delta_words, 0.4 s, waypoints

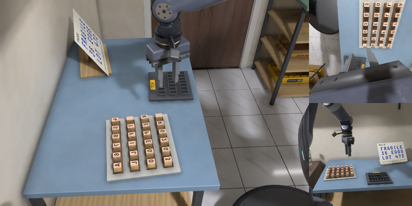R 32 505 663, 1 100 0, -90 1 -43, 39. Camera 698, -1 67 75, 100 1 0

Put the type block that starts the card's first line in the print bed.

R left 108 down 94 near 78 cw 18 close 8
